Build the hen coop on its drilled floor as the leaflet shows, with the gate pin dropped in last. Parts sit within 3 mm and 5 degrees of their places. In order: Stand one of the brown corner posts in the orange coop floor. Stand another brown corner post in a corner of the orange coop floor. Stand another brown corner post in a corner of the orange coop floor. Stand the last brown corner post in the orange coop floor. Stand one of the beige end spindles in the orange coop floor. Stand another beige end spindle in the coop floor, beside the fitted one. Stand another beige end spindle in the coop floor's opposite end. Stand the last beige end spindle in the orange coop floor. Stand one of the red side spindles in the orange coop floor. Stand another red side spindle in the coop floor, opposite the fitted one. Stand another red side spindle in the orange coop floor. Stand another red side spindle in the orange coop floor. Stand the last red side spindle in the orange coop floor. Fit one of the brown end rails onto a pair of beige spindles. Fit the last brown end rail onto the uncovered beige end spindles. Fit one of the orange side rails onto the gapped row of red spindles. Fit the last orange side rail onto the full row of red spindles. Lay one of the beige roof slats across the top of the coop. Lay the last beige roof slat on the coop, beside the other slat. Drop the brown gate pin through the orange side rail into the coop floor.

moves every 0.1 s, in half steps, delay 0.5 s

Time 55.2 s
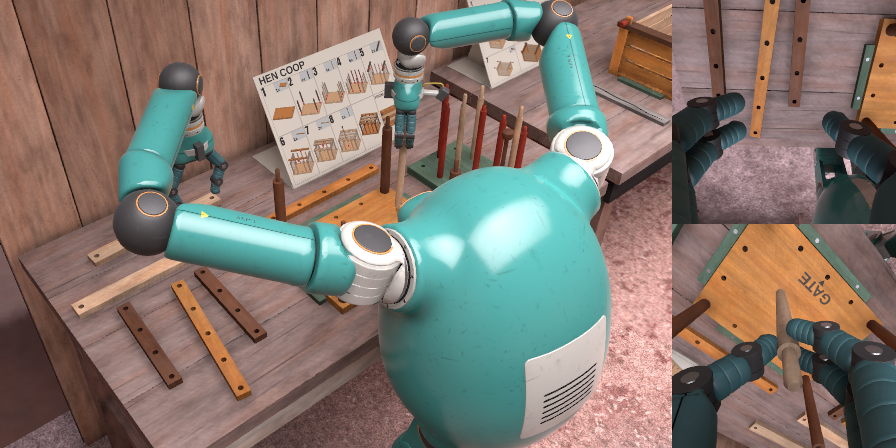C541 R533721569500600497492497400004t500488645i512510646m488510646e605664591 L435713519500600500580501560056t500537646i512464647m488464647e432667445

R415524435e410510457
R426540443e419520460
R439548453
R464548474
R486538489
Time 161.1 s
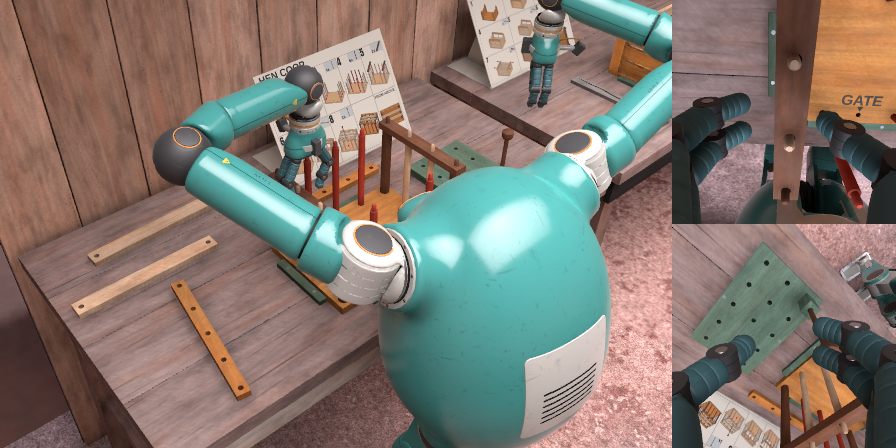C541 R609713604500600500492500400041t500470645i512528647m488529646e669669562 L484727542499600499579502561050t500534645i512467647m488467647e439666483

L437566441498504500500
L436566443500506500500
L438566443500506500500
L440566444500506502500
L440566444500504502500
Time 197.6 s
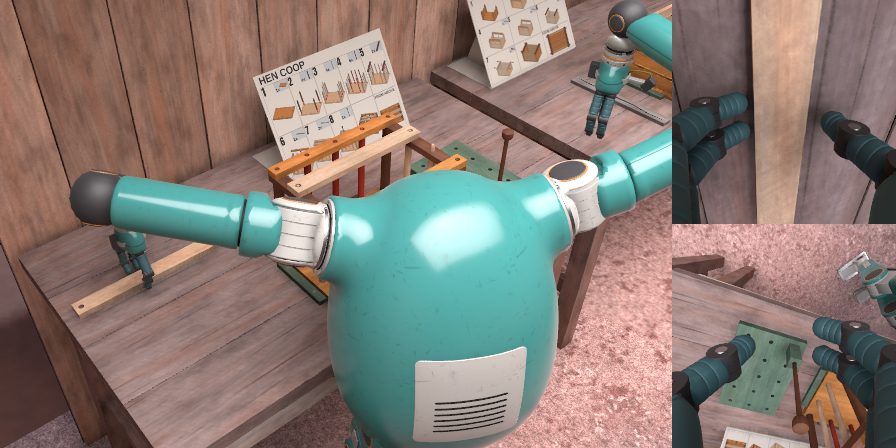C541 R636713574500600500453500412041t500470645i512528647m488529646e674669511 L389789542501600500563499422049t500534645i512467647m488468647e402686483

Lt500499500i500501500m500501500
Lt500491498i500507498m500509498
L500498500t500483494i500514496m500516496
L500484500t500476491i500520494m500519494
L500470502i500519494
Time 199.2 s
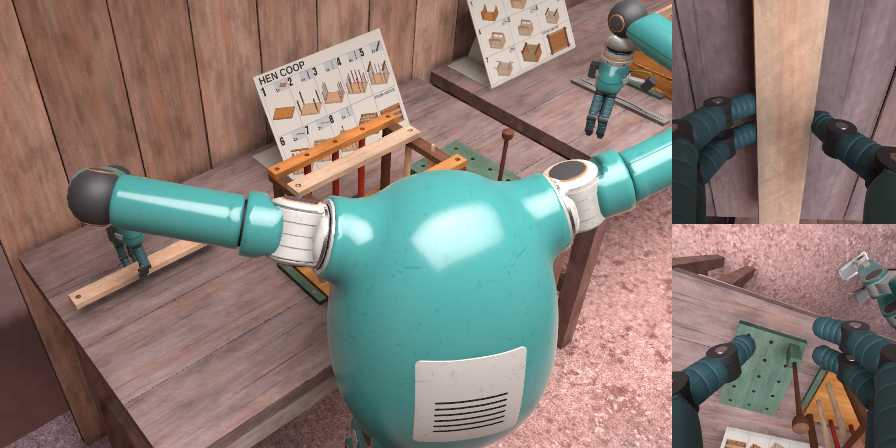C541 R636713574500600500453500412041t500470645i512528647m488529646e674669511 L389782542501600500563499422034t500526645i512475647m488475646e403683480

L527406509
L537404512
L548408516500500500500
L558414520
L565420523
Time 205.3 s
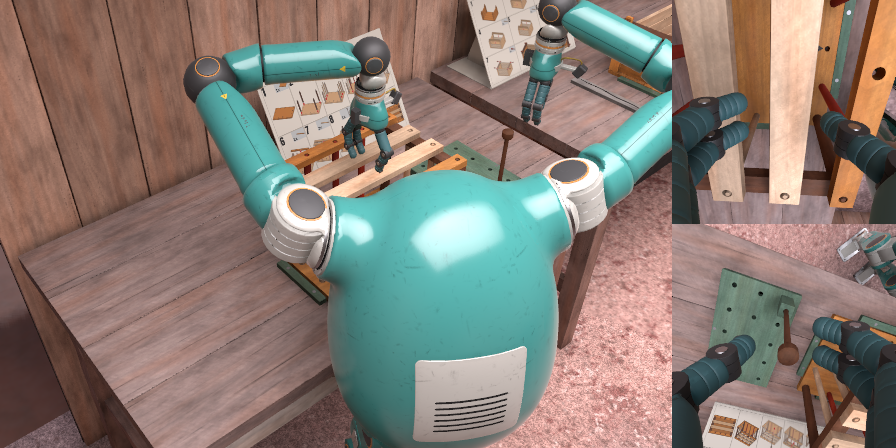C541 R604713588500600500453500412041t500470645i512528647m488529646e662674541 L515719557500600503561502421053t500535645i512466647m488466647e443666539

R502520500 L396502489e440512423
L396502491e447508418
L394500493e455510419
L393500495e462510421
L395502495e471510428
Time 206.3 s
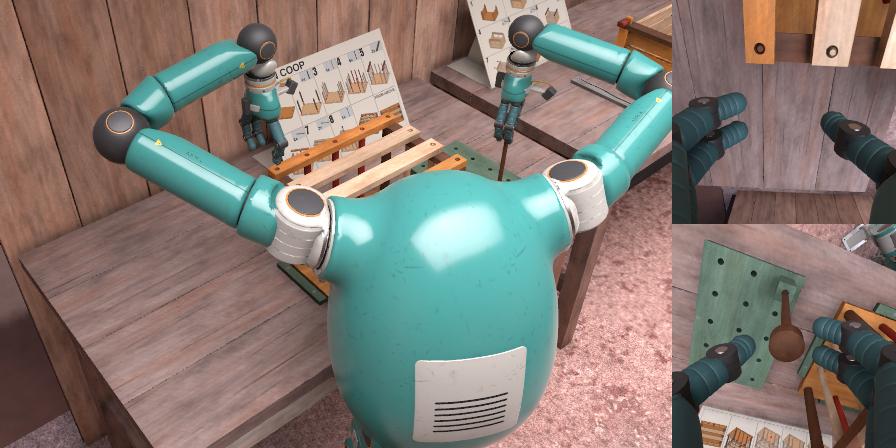C541 R595729593500600500453500411041t500470645i512528647m488529646e656682550 L462712553501600502561501421053t500536645i512465647m488466647e411668501

L480502501
hold
hold
hold
hold
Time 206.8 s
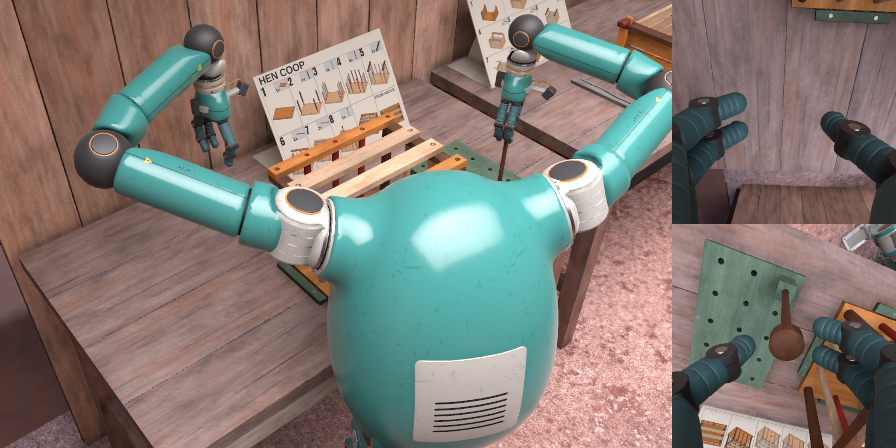C541 R595729593500600500454500411041t500470645i512528647m488529646e656681550 L440713553501600501561500421053t500536645i512465647m488466647e407670487

Rt500504500i500496500m500496500
R500500500500502500500t500505500i500495500m500495500
R502500500t500505500i500495500
Rt500505500i500495500m500495500
Rt500505500i500495500m500496500
Rt500505500i500495500m500495500
Rt500505500i500495500m500495500
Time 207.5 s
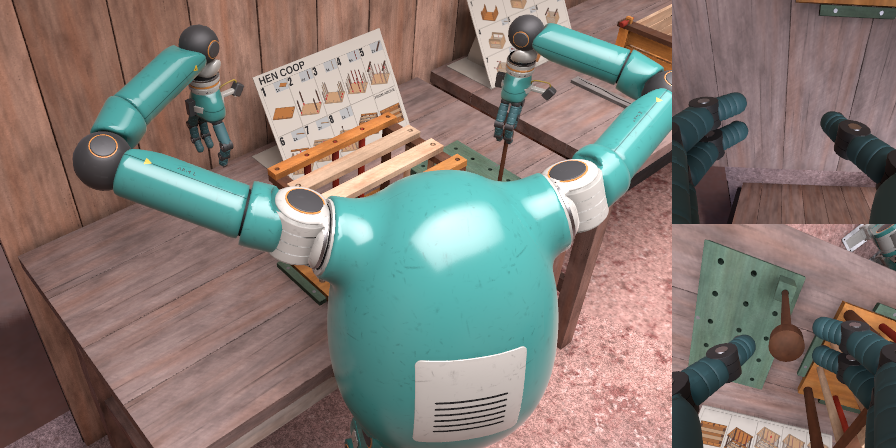C541 R595729593500600500454500411040t500471645i512528647m488528646e656682550 L438713553500600501561501421053t500536645i512465647m488466647e407670486

Rt500505500i500495500m500496500
Rt500505500i500495500m500495500
R500496500t500501500i500499500m500499500
R500482500t500505497i500496498m500496498
R500464500t500510496i500492497m500492497
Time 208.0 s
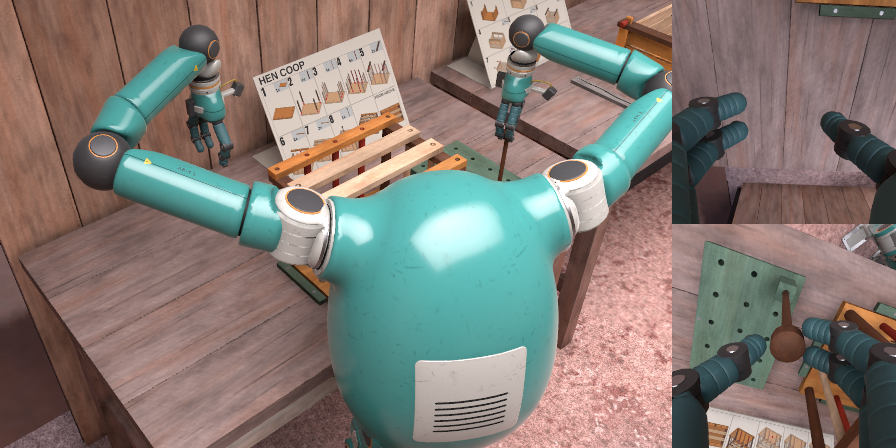C541 R595729593500600500453500412024t500479645i512520647m488521646e656682550 L438713553500600501561501421053t500536645i512465647m488466647e407670486

R500438500t500513494i500490496m500490496
R500418500t500512495i500491497m500491497e488464502
R498402500t500512495m500490497e481456503
R498396498e478442498
R493394495e475430494
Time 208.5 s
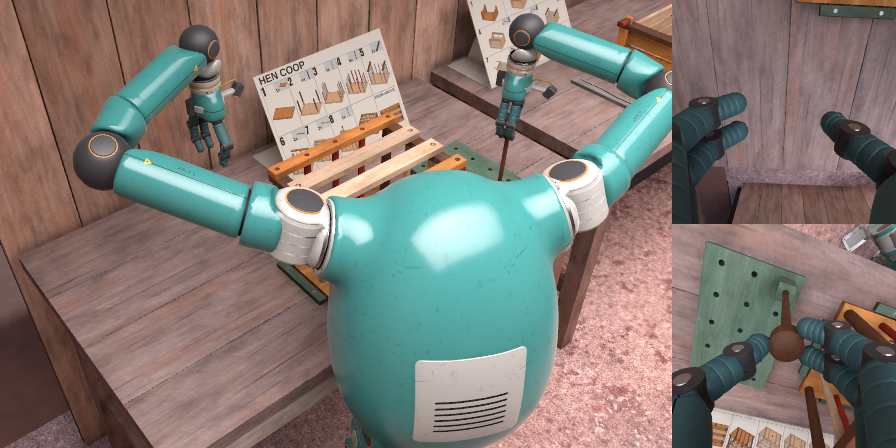C541 R595727593500600500453500412019t500482646i512517647m488518647e656681550 L438713553500600501561501421053t500536645i512465647m488466647e407670486

R486398489e471428491
R475402482498500500500e465426488
R464404472498502502500e462424484
R453414464e463428480
R446422459e459430479
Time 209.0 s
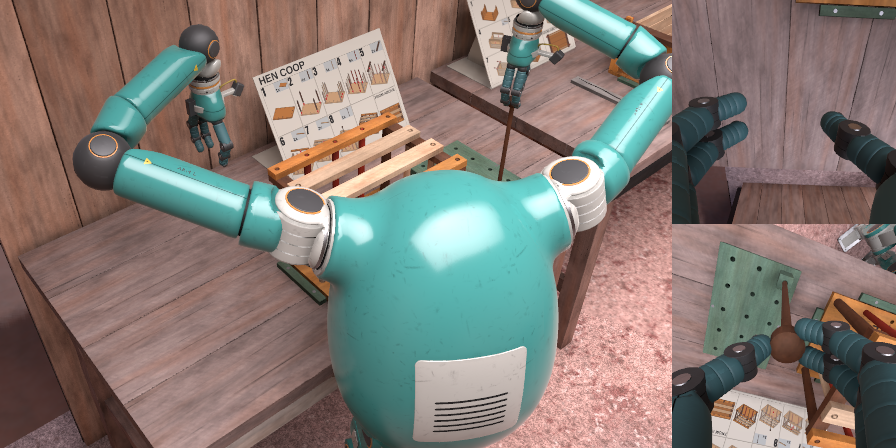C541 R595705593500600500453500412016t500483645i512516646m488517646e652671550 L438712553500600501561501421053t500536645i512465647m488466647e407670486

R441430454498502500500e456444487
R436430449e452454494
R432440446500502502500e452460498
R430448446498502502500e450464498
R427452441e448462493
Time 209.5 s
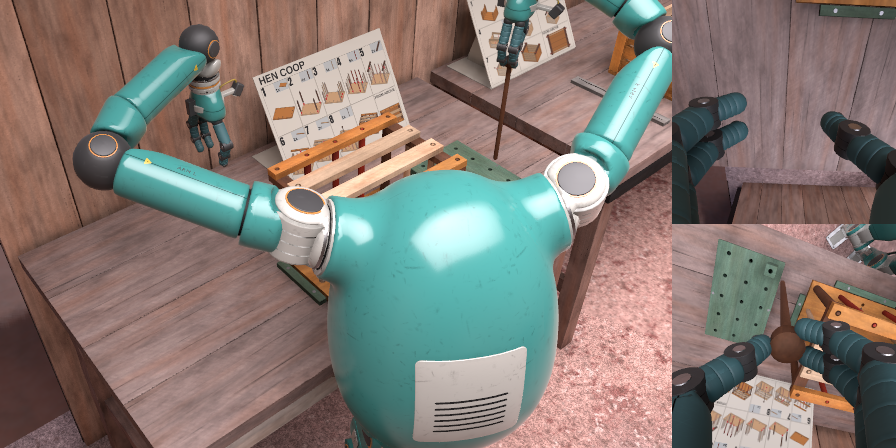C541 R587679587499600499452499412016t500483645i512516646m488517646e643651547 L438713553500600501561501421053t500536645i512465647m488466647e407670486

R423460439e445464489
R421474436e447470491
R422486434e449474492 L500500500
R420500434e449476490
R422506432500500502500e450474486
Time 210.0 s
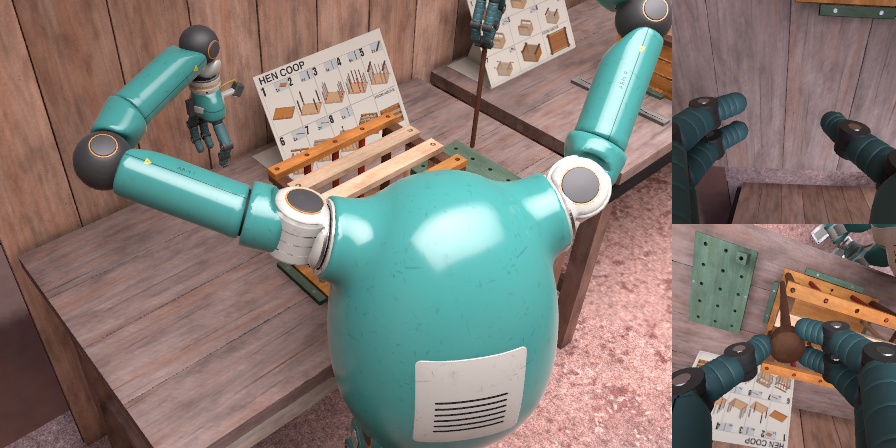C541 R570662573499600498450498413016t500483645i512516646m488517646e630638544 L438713553500600501561501421053t500536645i512465647m488466647e407670486

R428530444e459494503
R442544456
R463544476
R486534489
R498518498
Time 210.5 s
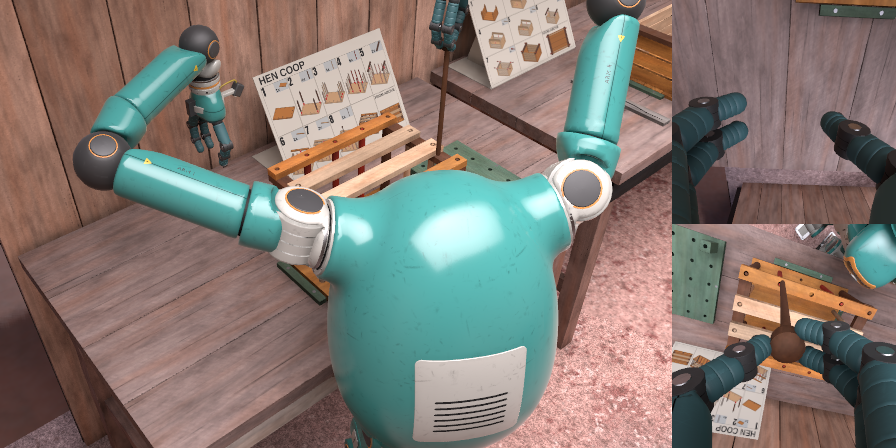C541 R549656556499600498450498413016t500483645i512516646m488517646e615630541 L438712553500600501561501421053t500536645i512465647m488466647e407670486

R500506498
R500500500
hold
hold
hold
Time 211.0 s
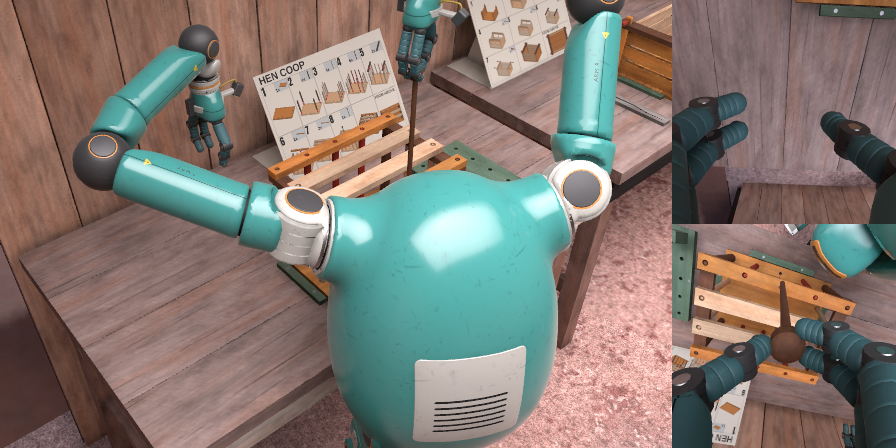C541 R536665546499600498450497414016t500483645i512516646m488517646e608629543 L438713553500600501561501421053t500536645i512465647m488466647e407670486

R497506506
R492512511
R488516512
R490514511
R495512505
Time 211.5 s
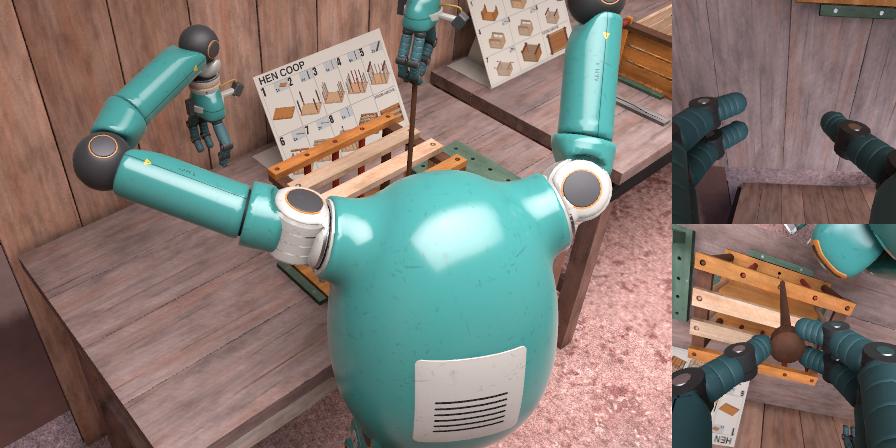C541 R536666546498600498450497413016t500483645i512516646m488517646e608630543 L438713553500600501561501421053t500536645i512465647m488466647e407670486

R498512502
R500512500
R500510500
hold
hold
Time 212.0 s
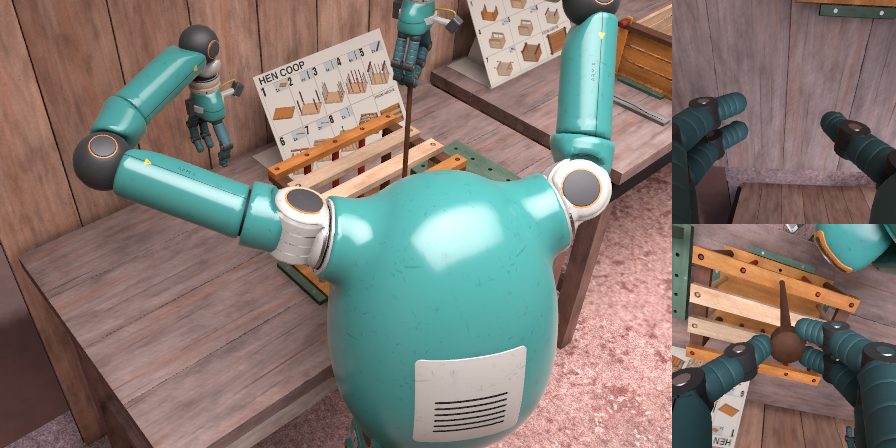C541 R534669548498600497450497413016t500483645i512516646m488517646e607631545 L438713553500600501561501421053t500536645i512465647m488466647e407670486

R500500500
hold
R500504500
R500518498502500500500
R499536496e508502501
R499560496502500500500e511508508
R498580498e510516516
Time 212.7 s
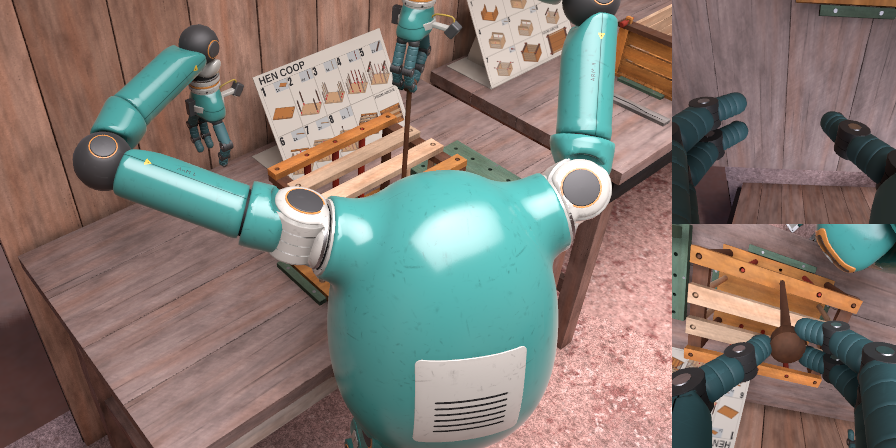C541 R534671548498600498450497413016t500483645i512516646m488517646e607632546 L438713553500600501561501421053t500536645i512465647m488466647e407670486

R500592500e509522522
R500590500t500511496m500489496
R500586498
R500584500
R500568500
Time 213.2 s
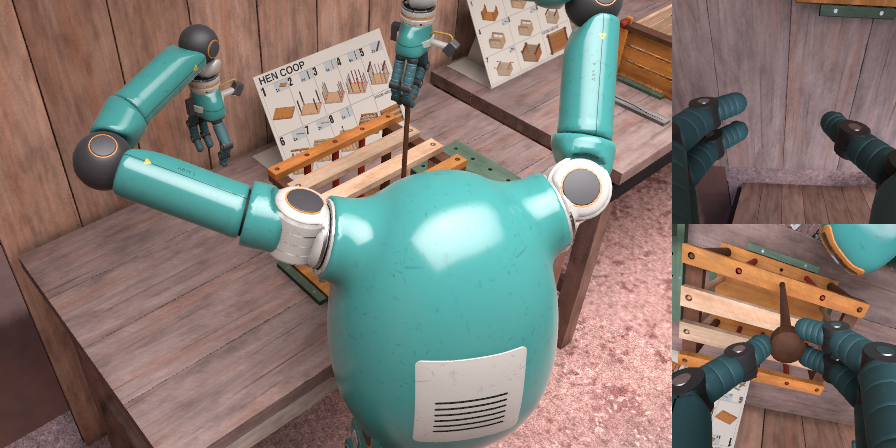C541 R534681547498600499450498413016t500483645i512516646m488517646e609632546 L438712553500600501561501421053t500536645i512465647m488466647e407670486

R498546500e497508508
R500522500e498500500
hold
hold
hold
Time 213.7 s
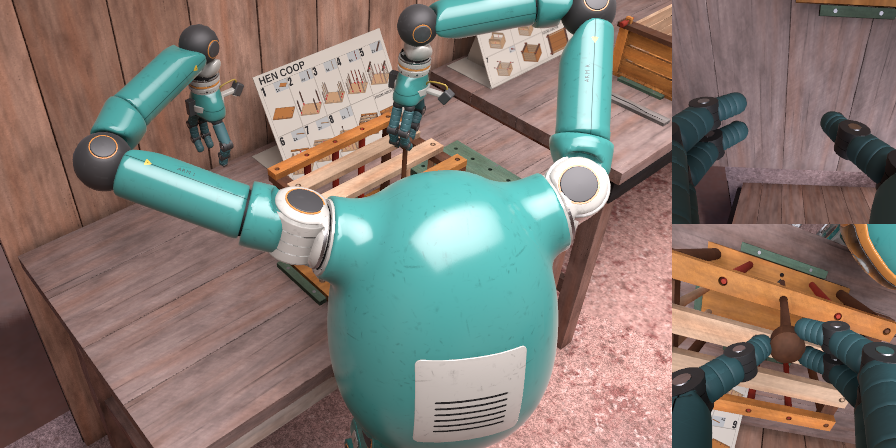C541 R534705547498600499450498413016t500483645i512516646m488517646e609639553 L438713553500600501561501421053t500536645i512465647m488466647e407670486

hold
hold
R500514500
R500530500
R500546500
R500552498
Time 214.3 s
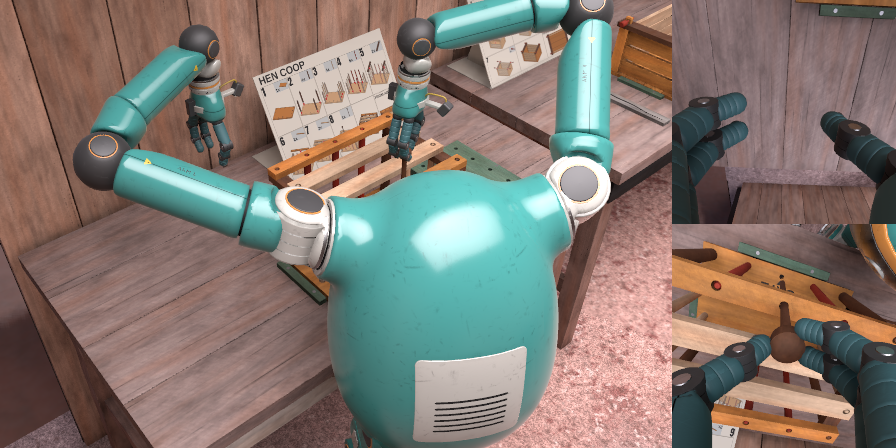C541 R534709547498600499450498413016t500483645i512516646m488517646e609641554 L438713553500600501561501421053t500536645i512465647m488466647e407670486

R502550498
R500542500
R500530500e491506505
R500520500
R500516500
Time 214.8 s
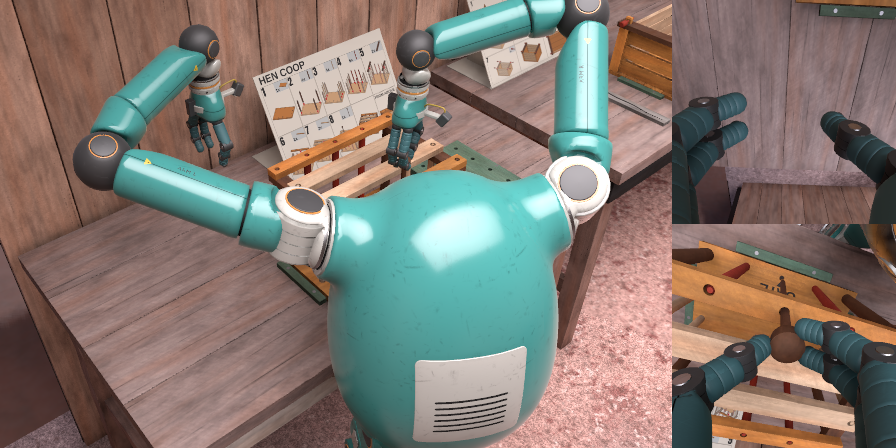C541 R534716547498600499450498413016t500483645i512516646m488517646e608643556 L438713553500600501561501421053t500536645i512465647m488466647e407670486

R500518500
R500520500
R500518500
R500512500
hold
